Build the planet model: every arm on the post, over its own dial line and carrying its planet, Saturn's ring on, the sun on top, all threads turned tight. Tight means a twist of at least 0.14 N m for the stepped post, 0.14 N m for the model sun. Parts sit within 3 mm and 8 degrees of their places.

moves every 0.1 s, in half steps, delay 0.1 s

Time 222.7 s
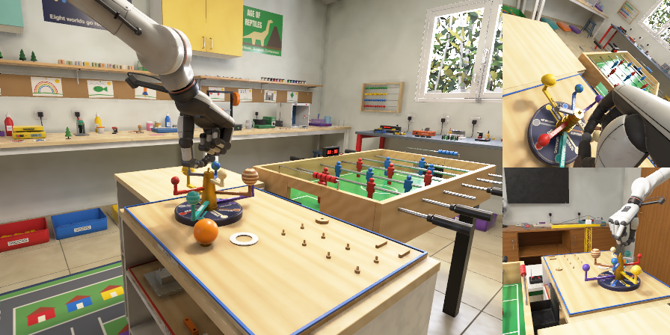C512 R467540437500600499548501588005t525548654i525583657m509564589r486561580l469559572e375429365

R450496593502490500500
R465518565
R484532532502498502500
R497526512
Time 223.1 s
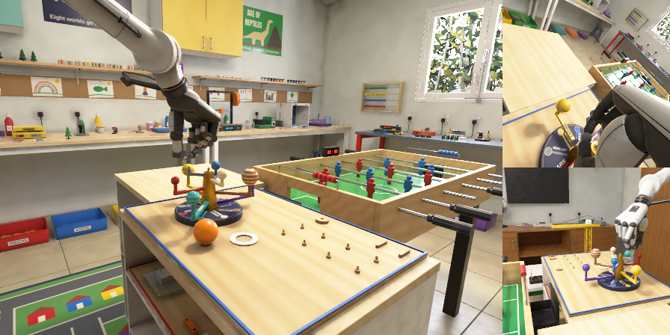C512 R458540453501600499543501590005t525548654i525583657m509564589r486561580l469559572e374429369

hold
hold
hold
R502508502
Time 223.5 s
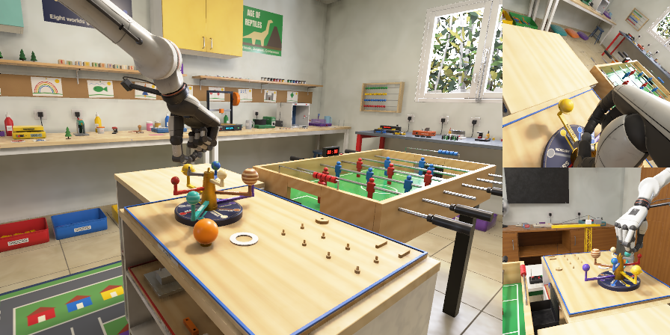C512 R458542454500600500543500590005t525548654i525583657m509564589r486561580l469559572e375429370

R502514500
R502518502
R500518502
R500516504
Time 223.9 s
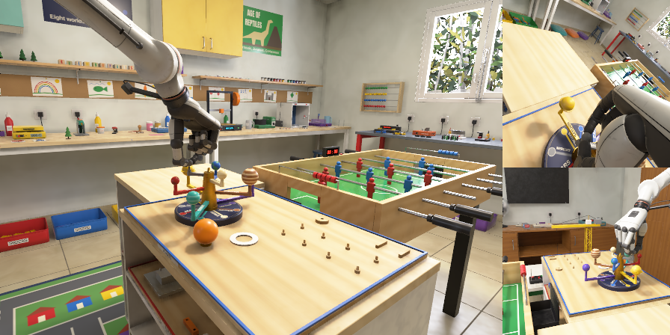C512 R458544453500600500543500590005t525548654i525583657m509564589r486561580l469559572e376430371

R502514502
R502510502
hold
hold
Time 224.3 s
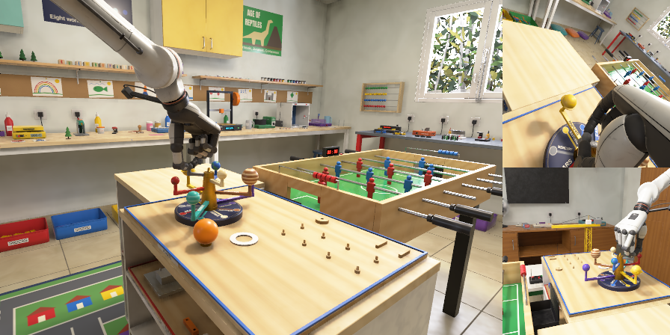C512 R458546453500600500543500590005t525548654i525583657m509564589r486561580l469559572e377430371

Rt500503499i500496498
Rt500501500i500499500
Rt500499500i500501500
Rt500499500
Rt500498500i500502500
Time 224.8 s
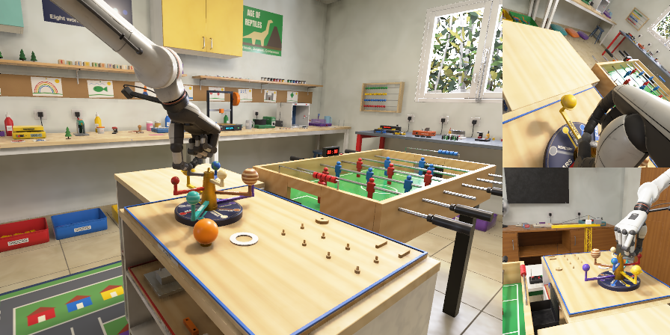C512 R458546453500600500543500590006t524547655i525584657m509564589r486561580l469559572e377430371

Rt500498500i500502500
Rt500495500i499507500m500499502r500499502l500499502
Rt500496500i499506500m500499508r500498506
Rt500498500m500499508r500498505l501497507
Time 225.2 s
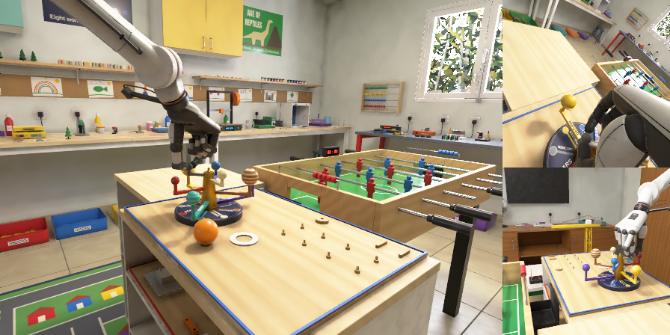C512 R458546453500600500543500590011t524544655i525588657m509564590r486560580l469559573e377430371

Rm500500509r500498509l501499504
R500500504m500499508l502497505
R500484504m499499507r500499506l501498504
R502464504l501498504
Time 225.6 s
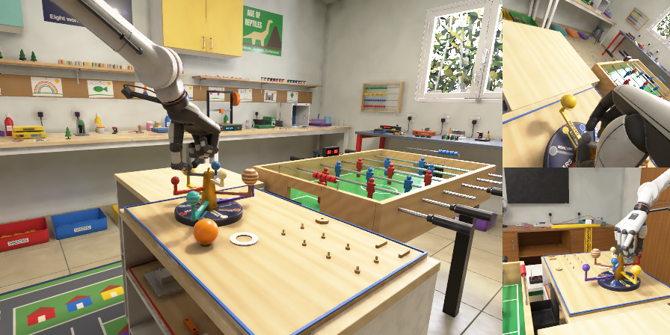C512 R458546453500600500543500590014t524542655i524592657m509563601r486557590l470556579e377430371

R502450502m500500502r500500502
R500452502l500501502
R500470502
hold
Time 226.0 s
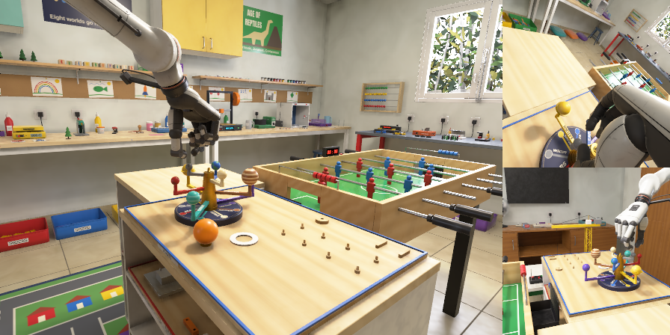C512 R458536453500600500543500590014t524542655i524592657m509562605r486557593l470554583e373429368

R502504504l500500501
Rl500500501
hold
hold
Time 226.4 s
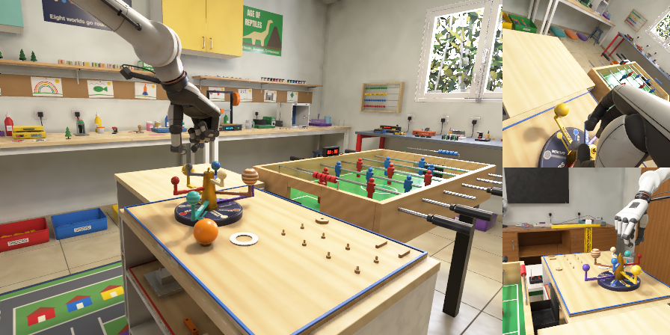C512 R458535453500600500543500590014t524542655i524592657m509562605r486557594l470555585e373428368

Rt500499501i500501502m500500501
Rt500490511i499513513m499501516
Rt500475521i502533521m498513544
Rt500458520i507546516m496551565
Rt500458509i508534506m500580552
Rt497470499i507516499m502570523
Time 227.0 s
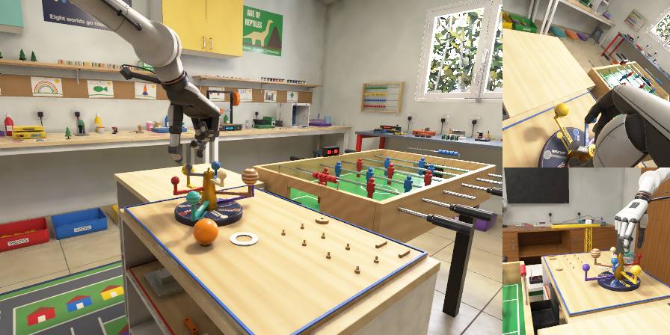C512 R458535453500600500543500590067t524515676i526628679m507578654r486557594l470555585e373428368

Ri504508498m503534502
Rt498494498m502512499
hold
Rt500499500
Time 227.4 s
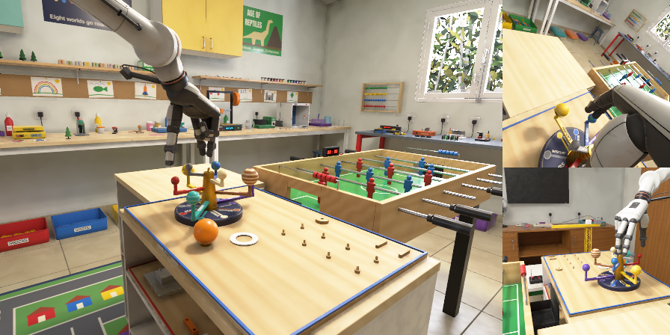C512 R458535453500600500543500590136t521485675i534648677m509646678r486557594l470555585e373428368

Rm500501500
R502500502t500509502i500494501m500498500
R513488489t500515502i500489501m500492500
R531476471t500512501i500485501m500488500
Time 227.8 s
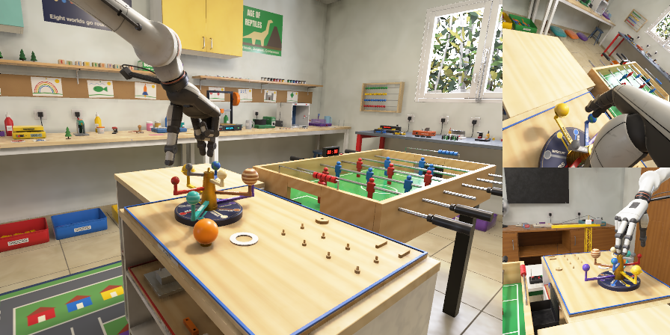C512 R458535453500600500543500590136t521486676i534647677m509648678r486557594l470555585e373428368

R556482446500500500500t500510500i500488500m500488500
R579496426t500509500i500488500m500488500
R590512413t500510500i500489500m500488500
R590518413t500510500i500488500m500488500
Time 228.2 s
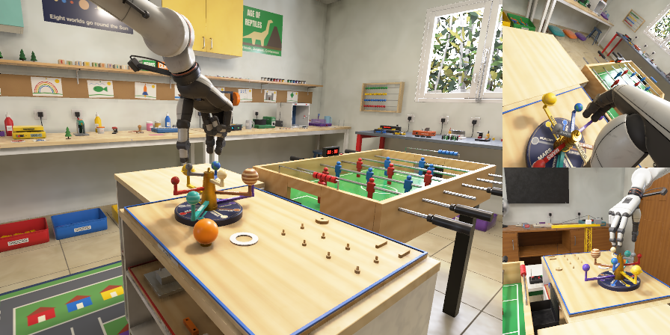C512 R469531441500600500543500590107t522503677i534629678m509633678r486557594l470555585e376429366

R588526413t500509500i500488500m500488500
R588534413t500509500i500488500m500488500
R577556424t500509500i500495500m500488500
R563580439498500498500t500509500i500496500m500495500
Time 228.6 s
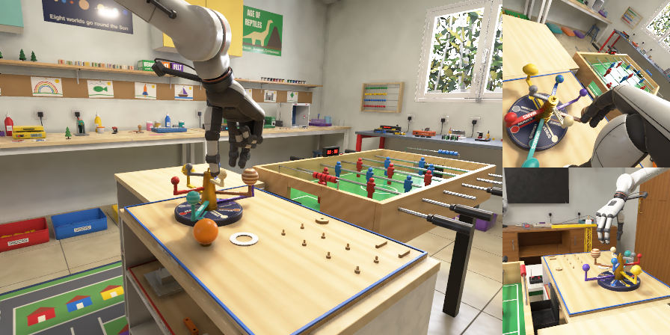C512 R488536422499600500542500591079t522515677i534613678m509617678r486557594l470555585e388433365

R536606466t500502500m500496500
R513618489t500503500
R500604504t500501500i500498500l501500499
R499572506t500506499i500497499m500497499r500501497l501501497
